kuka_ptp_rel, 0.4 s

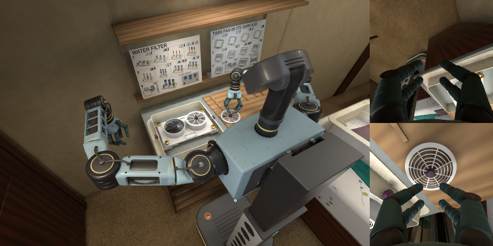R joints 81 53 -85 96 -81 93 -15, 451 -217 88, -22 14 -97, -52 -85 0, 29, tips 18 -22 131, 19 22 131, -19 22 131, -19 -22 131. L joints 116 73 -111 82 -74 98 -22, 456 446 179, -8 -15 -99, 86 -50 0, 32, tips 19 24 131, 19 -24 131, -19 -24 131, -19 24 131. Torso joints 647. Base. Camera -177 368 828, 65 -26 -72, -43 -90 -6

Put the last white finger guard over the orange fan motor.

R: PTP_REL {A1 -2.20, A2 -0.47, A3 -1.04, A4 -0.64, A5 -1.68, A6 -2.55, A7 -0.66}
R: GRIP(28.3)
L: GRIP(32.2)
